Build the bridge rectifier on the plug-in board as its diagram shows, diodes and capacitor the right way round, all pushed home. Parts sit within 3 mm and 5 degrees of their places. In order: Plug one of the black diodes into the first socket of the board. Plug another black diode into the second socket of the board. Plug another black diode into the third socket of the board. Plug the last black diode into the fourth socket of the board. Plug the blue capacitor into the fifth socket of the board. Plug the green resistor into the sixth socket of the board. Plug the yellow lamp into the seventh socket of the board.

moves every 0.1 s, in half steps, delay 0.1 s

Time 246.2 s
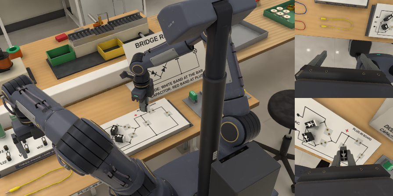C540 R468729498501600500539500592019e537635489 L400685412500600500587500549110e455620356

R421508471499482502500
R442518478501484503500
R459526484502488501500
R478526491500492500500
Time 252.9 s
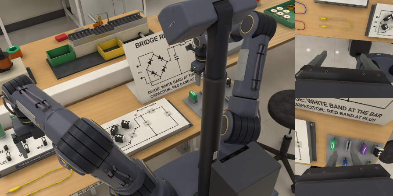C540 R546732547499600500574500568042e577633487 L401685413500600500587500549110e455620357

R602500556501520498500
R587500549501518498500
R579502543500518500500
R563506535502516501500e521524517
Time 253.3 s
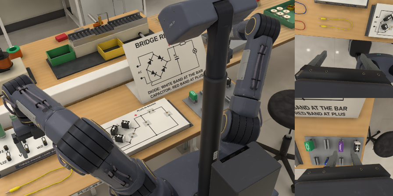C540 R566732558500600500583501556042e582637490 L401685413500600500587500549110e455620357

R550514526501514498500
R531518515501510498500
R514520507
R506512501
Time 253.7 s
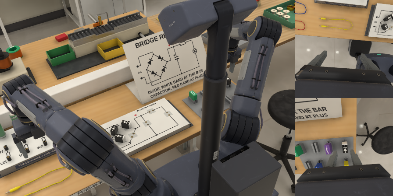C540 R574736562500600500587500550042e584641493 L401685413500600500587500549110e455620356

hold
R499498497
hold
hold
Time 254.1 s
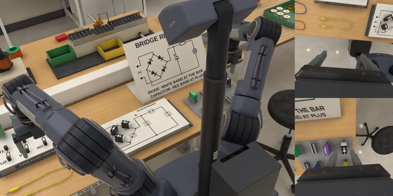C540 R574737562500600500587500550042e584641494 L401685413500600500587500549110e455620356

hold
R499498497
R497498496
hold
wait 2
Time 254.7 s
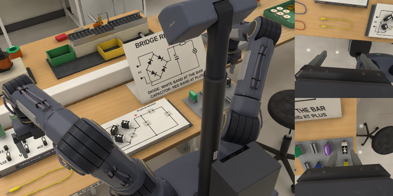C540 R574737562500600500587500550042e584641494 L401685413500600500587500549110e455620356

R502514501
R504532502
R504542502
R503542499
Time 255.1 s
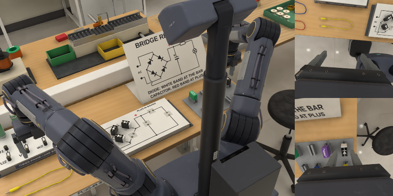C540 R574743563500600500587500550042e584644496 L401685413500600500587500549110e455620357

R502534496
R502522496
R501508498
hold
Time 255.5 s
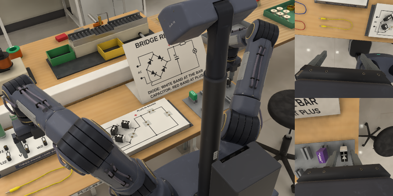C540 R574748563500600500587500550042e584646498 L401685413500600500587500549110e455620356

hold
R500498500500500500460
R500498500500500500460
R499498497500500500460
hold
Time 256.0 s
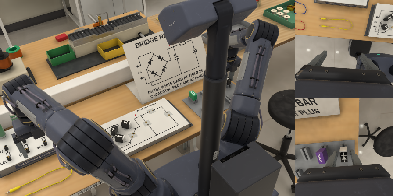C540 R574748563500600500587500550038e584646498 L401685413500600500587500549110e455620356

R501498498502500501469
hold
R501498498500500500500
hold
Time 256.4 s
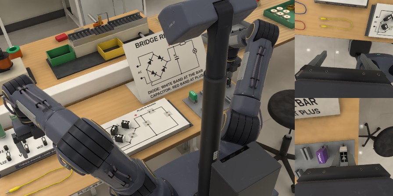C540 R574748563500600500587500550019e585646498 L401685413500600500587500549110e455620356

R501492498
R501480498
R499462497
R499448497
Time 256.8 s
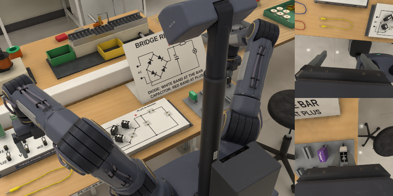C540 R574744563500600500587500550019e584644496 L401685413500600500587500549110e455620356

R501454498
R501478498
hold
hold
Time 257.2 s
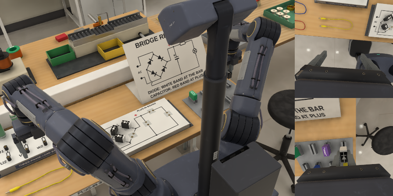C540 R574738563500600500587500550019e584642495 L401685413500600500587500549110e455620357

hold
R499482497500502500500
R495468493500506500500
R477462482500510500500
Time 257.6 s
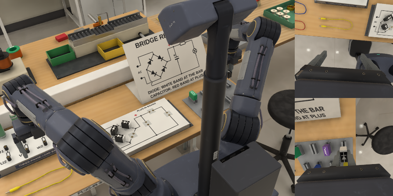C540 R574736563500600500587500549019e584642494 L401685413500600500587500549110e455620356

R460464467500514500500
R440474455500516500500
R421484442500516500500
R411492432500516500500
